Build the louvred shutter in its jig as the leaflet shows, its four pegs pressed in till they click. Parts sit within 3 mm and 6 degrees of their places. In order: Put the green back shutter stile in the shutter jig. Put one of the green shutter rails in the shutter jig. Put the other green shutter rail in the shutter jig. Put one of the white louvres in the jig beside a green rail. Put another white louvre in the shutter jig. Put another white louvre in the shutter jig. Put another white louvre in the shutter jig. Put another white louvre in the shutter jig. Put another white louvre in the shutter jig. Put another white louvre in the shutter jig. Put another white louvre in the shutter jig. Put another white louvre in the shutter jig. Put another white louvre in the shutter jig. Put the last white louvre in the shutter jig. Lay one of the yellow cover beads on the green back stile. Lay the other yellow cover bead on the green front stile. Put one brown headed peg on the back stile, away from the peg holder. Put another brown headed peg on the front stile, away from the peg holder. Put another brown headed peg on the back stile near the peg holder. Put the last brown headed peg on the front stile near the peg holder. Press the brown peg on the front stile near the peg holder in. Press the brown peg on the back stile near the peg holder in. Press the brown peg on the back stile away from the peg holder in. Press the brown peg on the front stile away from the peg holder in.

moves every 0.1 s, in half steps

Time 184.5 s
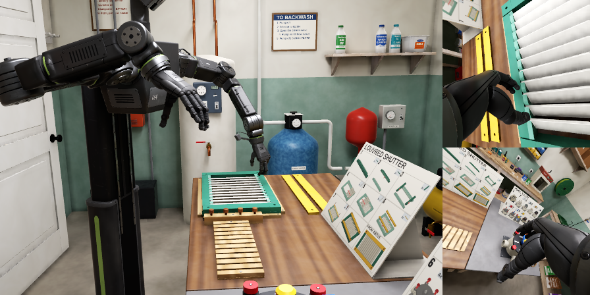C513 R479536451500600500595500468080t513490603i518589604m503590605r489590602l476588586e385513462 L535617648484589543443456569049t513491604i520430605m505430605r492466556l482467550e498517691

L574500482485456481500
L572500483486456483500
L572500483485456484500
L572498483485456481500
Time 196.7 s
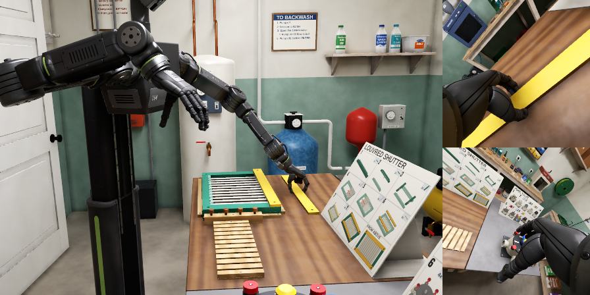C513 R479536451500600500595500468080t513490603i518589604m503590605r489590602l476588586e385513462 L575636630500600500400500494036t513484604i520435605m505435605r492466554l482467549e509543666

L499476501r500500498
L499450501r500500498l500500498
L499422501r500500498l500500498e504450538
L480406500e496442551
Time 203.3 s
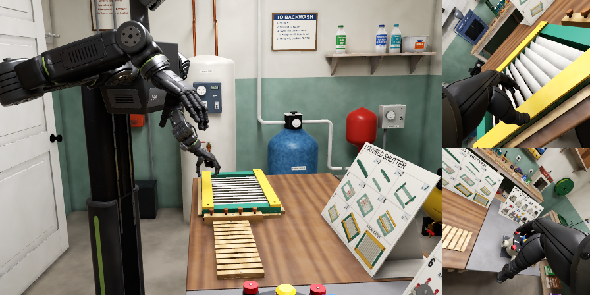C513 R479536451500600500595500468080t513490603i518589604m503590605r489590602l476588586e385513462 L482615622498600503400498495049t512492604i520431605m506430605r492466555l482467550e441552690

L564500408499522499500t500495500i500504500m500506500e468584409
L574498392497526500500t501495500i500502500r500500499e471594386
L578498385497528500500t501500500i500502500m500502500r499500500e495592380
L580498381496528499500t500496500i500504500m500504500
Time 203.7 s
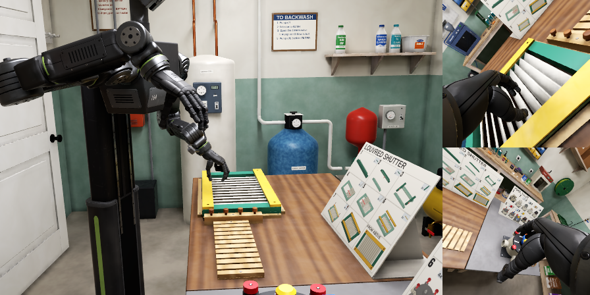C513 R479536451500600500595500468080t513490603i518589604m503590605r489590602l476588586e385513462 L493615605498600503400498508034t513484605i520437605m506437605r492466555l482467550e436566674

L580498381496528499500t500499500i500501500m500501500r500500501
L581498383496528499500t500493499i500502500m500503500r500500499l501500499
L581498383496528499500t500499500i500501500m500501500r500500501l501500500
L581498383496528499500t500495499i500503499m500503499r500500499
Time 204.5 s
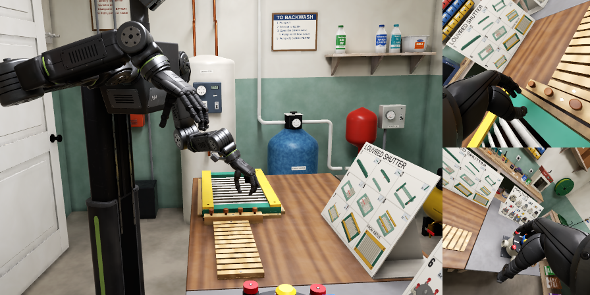C513 R479536450500600500595500468080t513490603i518589604m503590605r489590602l476588586e385513462 L518615569499600501407499536027t513480604i520440606m505441605r492466556l482467550e462580642

L548498432497516497500
L528498459499510499500e537494470
hold
hold
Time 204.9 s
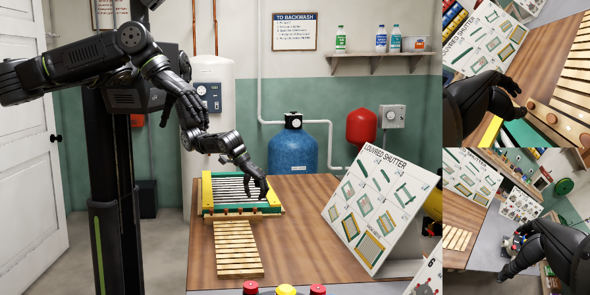C513 R479536450500600500595500468080t513490603i518589604m503590605r489590602l476588586e385513462 L525615558500600501410500544028t513481604i520441606m505440606r492466556l482467550e469579635

hold
hold
hold
L499514501
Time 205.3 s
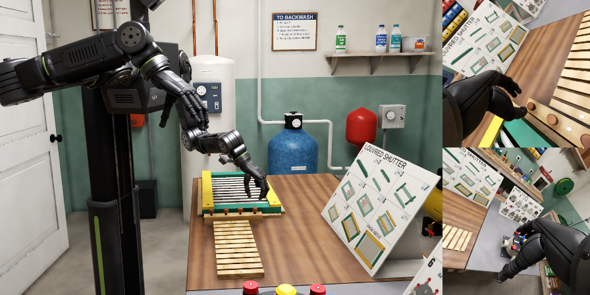C513 R479536450500600500595500468080t513490603i518589604m503590605r489590602l476588586e385513462 L526615557500600500410500544028t513481604i520441606m505440606r492466556l482467550e469579635

L497530500
L496546501
L496552501
L497548503e500500503
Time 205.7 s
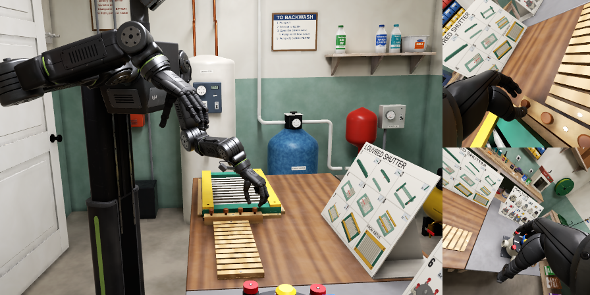C513 R479536450500600500595500468080t513490603i518589604m503590605r489590602l476588586e385513462 L525621557500600500410500544028t513481604i520441606m505440606r492466556l482467550e468579634

L497538503e508498506
L500524503
hold
hold
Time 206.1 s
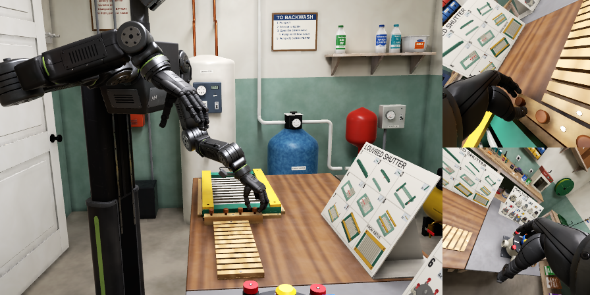C513 R479536450500600500595500468080t513490603i518589604m503590605r489590602l476588586e385513462 L525626557500600500410500544028t513481604i520441606m505440606r492466556l482467550e469579635

hold
L497498503
hold
Lt500496501i500506500m500506500
hold
Lt500495500i500507499m500506499
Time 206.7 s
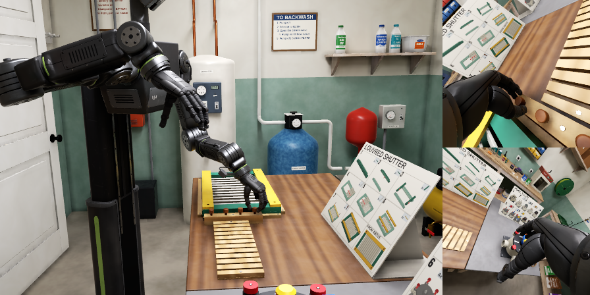C513 R479536450500600500595500468080t513490603i518589604m503590605r489590602l476588586e385513462 L525626557500600500410500544020t513478605i520446606m505445606r492466556l482467550e469579635

Lt500494500i500507500m500506500
Lt500494500i500506500m500506500
Lt500495500i500505500m500505500
Lt500497499i500502499m500502499
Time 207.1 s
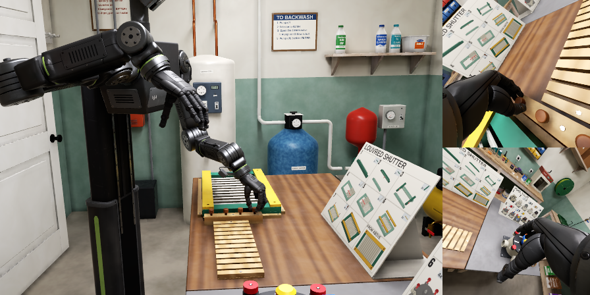C513 R479536450500600500595500468080t513490603i518589604m503590605r489590602l476588586e385513462 L525626557500600500410500544012t513475606i520451606m506449606r492466556l482467550e469579635

Lt500492497i499503498m500503498r500500499l500500499
Lt501488496i499505498m499505497r500500497l500500498
Lt501486495i499506498m499506497l501500498
L499488501t501487496l501499498
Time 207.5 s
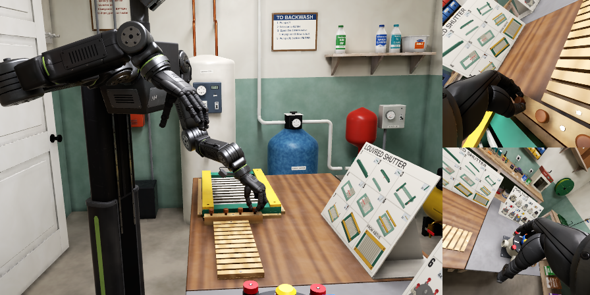C513 R479536450500600500595500468080t513490603i518589604m503590605r489590602l476588586e385513462 L525626557500600500410500544010t513473604i520451605m505449605r492466553l482467548e469579635

L499468501r500500498l501499498
L499446501m500507497r500500498
L500426503r500500498l500500498
L501420518
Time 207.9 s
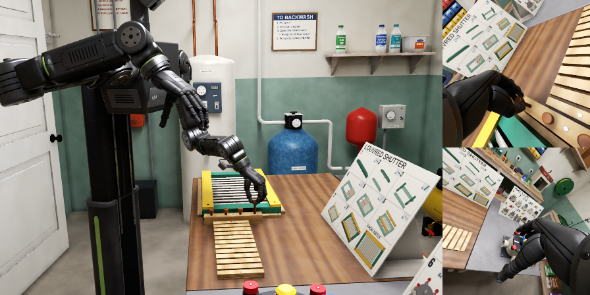C513 R479536450500600500595500468080t513490603i518589604m503590605r489590602l476588586e385513462 L525618557500600500410500544010t513473604i520452605m505449605r492466551l482467546e470579635

L503422547r500500498l500500498
L507438582
L509462613
L510482632r500499498l500499498e494476617
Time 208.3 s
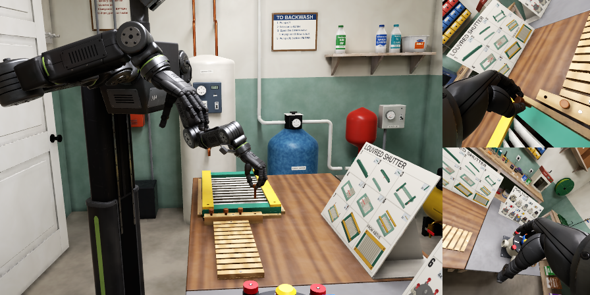C513 R479536450500600500595500468080t513490603i518589604m503590605r489590602l476588586e385513462 L526609570500600500410500544010t513473604i520452605m505449605r492466549l482466544e470578644

L512494639
L512498642500500500500
L512498642
L513498643r500499499l500499500
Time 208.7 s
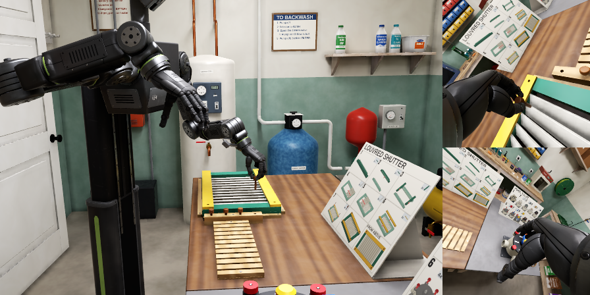C513 R479536451500600500595500468080t513490603i518589604m503590605r489590602l476588586e385513462 L528608593500600500410500544010t513473604i520452605m505449605r492465548l482466543e468572665

L513498643
L513498643
L512498642
L512498642
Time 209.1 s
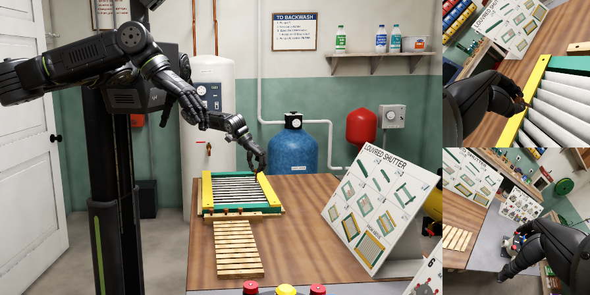C513 R479536451500600500595500468080t513490603i518589604m503590605r489590602l476588586e385513462 L531608613500600500410500544010t513473604i520452605m505449605r492465547l482465543e465559684

L512500642
L512498642
L512498642
L512498642
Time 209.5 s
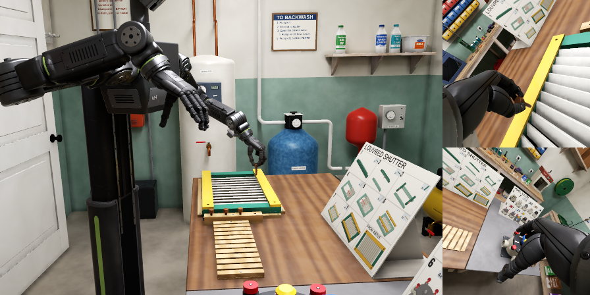C513 R479536451500600500595500468080t513490603i518589604m503590605r489590602l476588586e385513462 L533608636500600500410500544010t513473604i520452605m505449605r492465547l482465543e463540698

L513498640
L513498640
L513498637500500500500e512404524
L512500636e501432516
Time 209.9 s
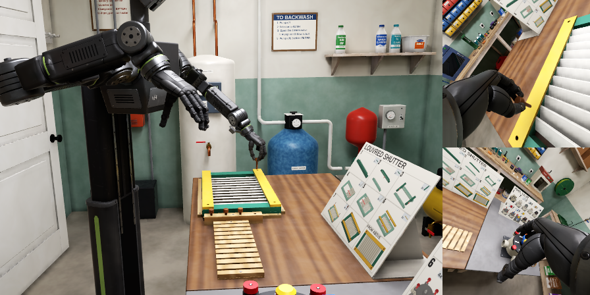C513 R479536451500600500595500468080t513490603i518589604m503590605r489590602l476588586e385513462 L535608661500600499410500544010t513473604i520452605m505449605r492465547l482465543e464522705

L512498633e481466510
L511506618e476498504
L507518588501498499500e477520500
L503524552t500488496i498506498r499499500e486526497
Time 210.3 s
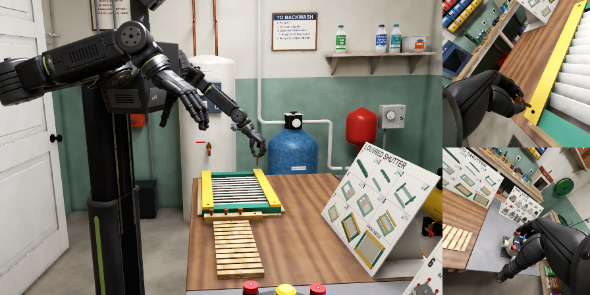C513 R479536451500600500595500468080t513490603i518589604m503590605r489590602l476588586e385513462 L537610679500600499410500544010t513473604i520452605m505449605r492465547l482465543e462518706

L500518525
hold
hold
L499500501
hold
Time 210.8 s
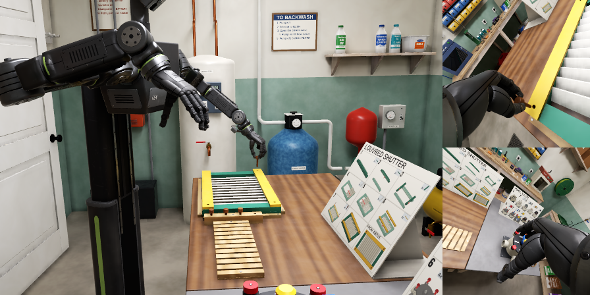C513 R479536451500600500595500468080t513490603i518589604m503590605r489590602l476588586e385513462 L537611681500600500410500544010t513473604i520452605m505449605r491464547l482465543e461521706

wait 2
L499504499
L497508497500500497500
L499512496e494516497
L496514496e493520496
